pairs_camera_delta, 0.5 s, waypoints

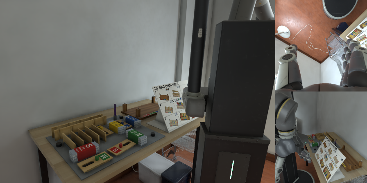R 780 -184 1126, -2 97 24, -98 -6 17, 152, tips 0 -92 176, 30 90 178, 0 90 178, -30 90 178. Base. Camera 493, 2 -97 -24

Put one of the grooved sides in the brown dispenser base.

position x=+0 y=+0 z=+0 rotation rx=+0.1 ry=+0.0 rz=+0.0 | base forward=+2 left=+0 turn_left=+18.0
